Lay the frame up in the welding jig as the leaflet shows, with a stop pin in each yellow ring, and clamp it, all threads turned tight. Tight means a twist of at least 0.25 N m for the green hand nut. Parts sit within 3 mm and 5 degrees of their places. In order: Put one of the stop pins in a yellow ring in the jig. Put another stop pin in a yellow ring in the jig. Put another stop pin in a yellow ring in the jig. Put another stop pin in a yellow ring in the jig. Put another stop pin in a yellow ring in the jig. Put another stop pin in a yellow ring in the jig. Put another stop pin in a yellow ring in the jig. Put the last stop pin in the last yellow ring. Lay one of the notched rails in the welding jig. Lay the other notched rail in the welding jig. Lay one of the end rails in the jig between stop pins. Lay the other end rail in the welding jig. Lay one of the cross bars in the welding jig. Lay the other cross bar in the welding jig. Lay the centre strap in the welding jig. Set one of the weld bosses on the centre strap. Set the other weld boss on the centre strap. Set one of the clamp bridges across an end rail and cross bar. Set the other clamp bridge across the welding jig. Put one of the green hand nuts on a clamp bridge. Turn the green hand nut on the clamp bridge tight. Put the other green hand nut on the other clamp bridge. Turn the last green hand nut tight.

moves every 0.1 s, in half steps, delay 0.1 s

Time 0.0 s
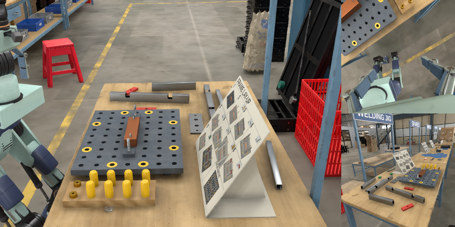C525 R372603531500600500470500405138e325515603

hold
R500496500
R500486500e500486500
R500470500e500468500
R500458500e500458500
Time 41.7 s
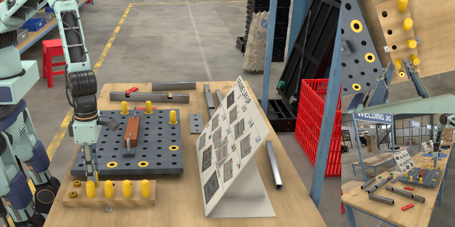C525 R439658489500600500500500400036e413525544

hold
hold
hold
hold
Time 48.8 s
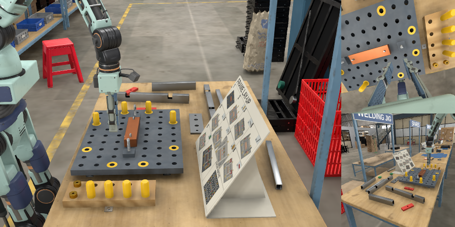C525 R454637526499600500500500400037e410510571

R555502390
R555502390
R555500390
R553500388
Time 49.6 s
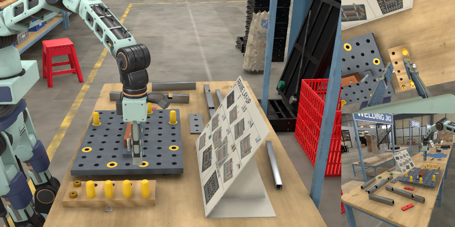C525 R475640481498600500500500400037e421540543

R512542486498500496500
R505524496
R501510498
hold
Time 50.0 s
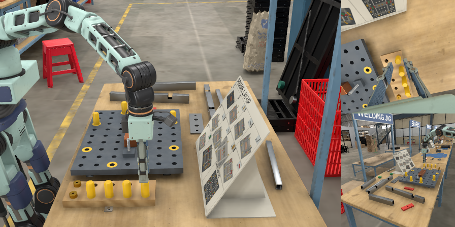C525 R478648475500600500500500400037e421550537

R502500501
hold
hold
R500502500
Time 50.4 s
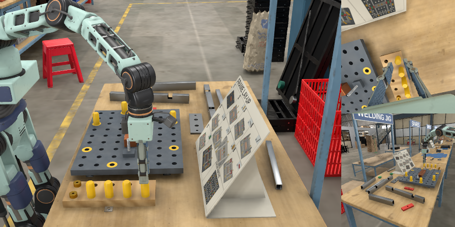C525 R478649475500600499500499400037e421550537

R502510501
R502522501
R500536500
R500544500
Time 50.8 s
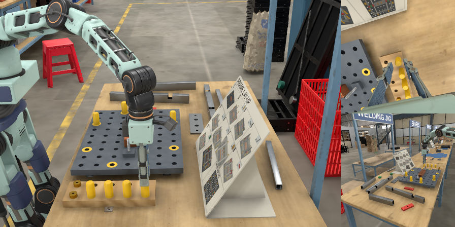C525 R478653476500600499500499400037e422553536

R500534500
R500518500500500500475
R500506500
hold
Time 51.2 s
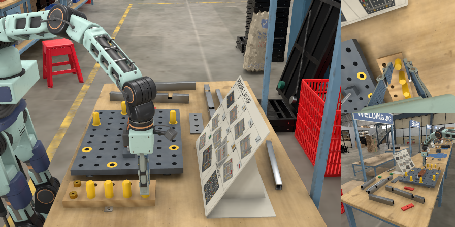C525 R478658475500600500500500400033e422556536

hold
hold
hold
R502498501
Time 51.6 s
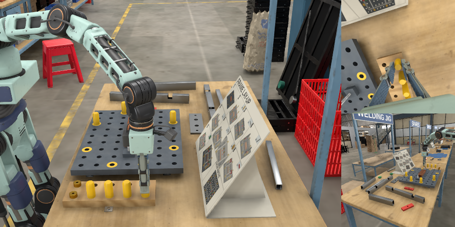C525 R478658475500600499500499400023e422556536

R502486501
R501470503e502482511
R504444515
R512428535
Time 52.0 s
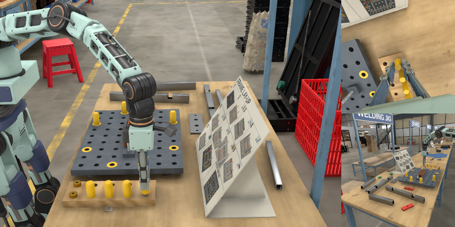C525 R478652477500600499500499400023e422551538

R526434572
R535454600
R541476616
R543488620
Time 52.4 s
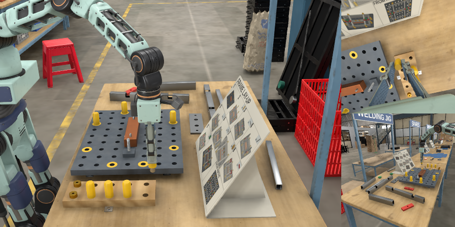C525 R486642497500600499500499400023e425539552

R542496619e516482575
R542500619e515490574
R542506619
R540510611
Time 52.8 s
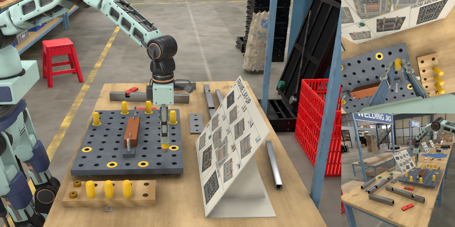C525 R495642523500600499500499400023e428537568

R531520585
R521530558
R509526526
R503514507
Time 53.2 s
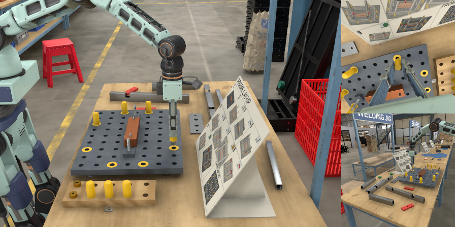C525 R499647536500600499500499400023e429539574

R500504500
hold
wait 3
R500502500
R500506500
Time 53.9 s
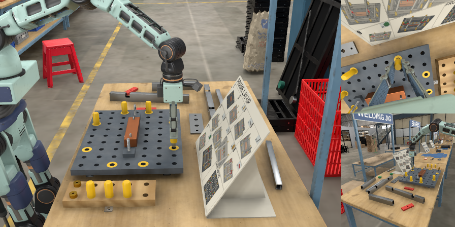C525 R500648536500600499500499400023e430540574

R500510500
R498510499
R498510499
R500510500
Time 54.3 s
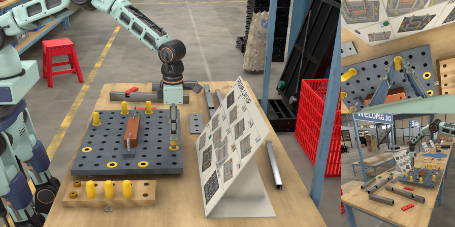C525 R500650536500600499500499400023e430541574

R500510500
R500510500
R499510497
R499510497
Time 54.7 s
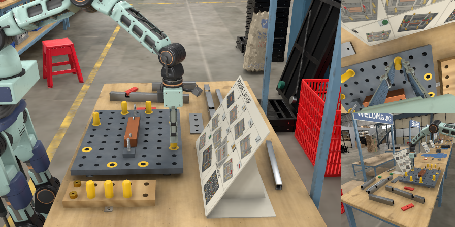C525 R500653536500600499500499400023e431543574

R498510499
R498506499500500500500
hold
hold
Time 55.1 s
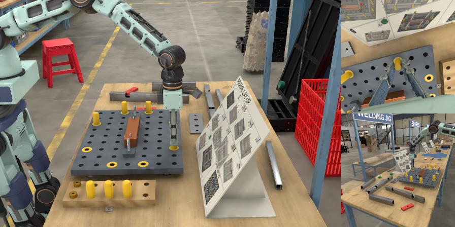C525 R500654536501600500500500400023e431543573

R500500500500500500500
hold
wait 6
R500500500500500500514
hold
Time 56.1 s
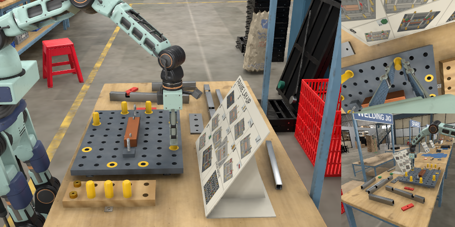C525 R500654536501600500500500400023e431543573

hold
hold
hold
R500492500
R500478500499500502500
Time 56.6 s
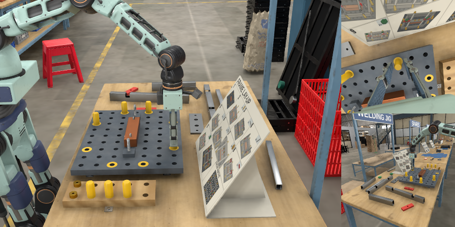C525 R500654536501600500500500400037e431543573

R495450497
R489426488
R463430462
R434450434
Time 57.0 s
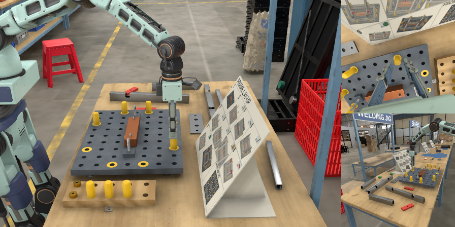C525 R498644535500600500500500400037e428537574

R416474415
R411490411
R409500410
R412502412e474476460
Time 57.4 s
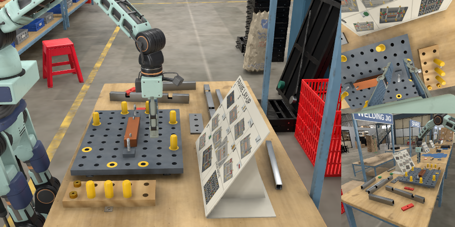C525 R482637518500600500500500400037e421525566

R409500410e475482458
R411500411
R409500410
R411500411
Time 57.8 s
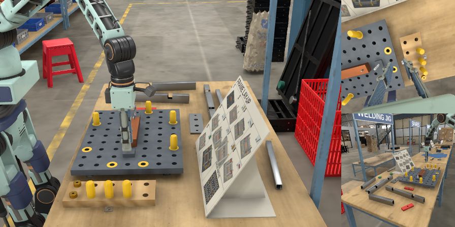C525 R462637498500600500500500400037e415520556

R412510412
R418522419
R441540442
R468552468
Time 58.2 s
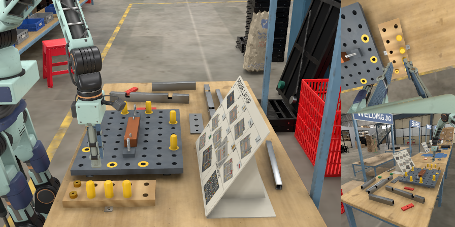C525 R441641478500600500500500400037e408521541

R488544489
R498524499497498501500
R500508500
R502502501
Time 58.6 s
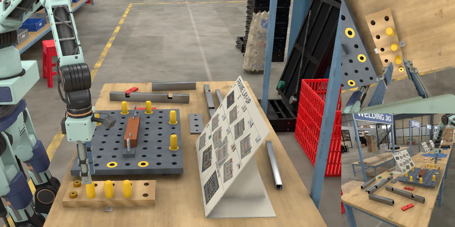C525 R439648475500600500501500400037e409525539

hold
hold
hold
R500512500500502500500
R503524499
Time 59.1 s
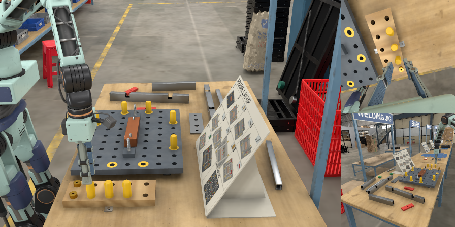C525 R439649475500600499501499400037e410525539

R503538499
R500544500e513528492
R498534499
R500518500
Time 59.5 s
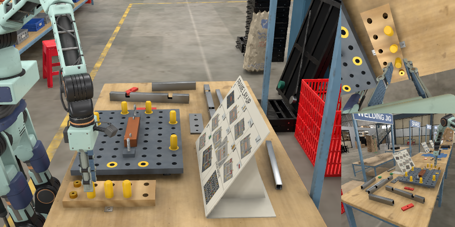C525 R439657475499600500500500400037e412530537

hold
R500502500
R500500500500500500475
hold
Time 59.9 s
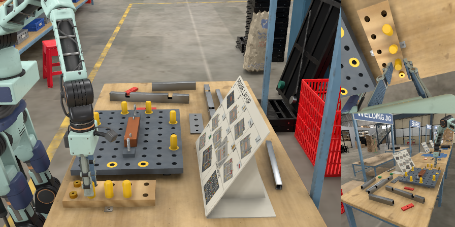C525 R439658475499600499500499400037e412531537

hold
hold
hold
hold
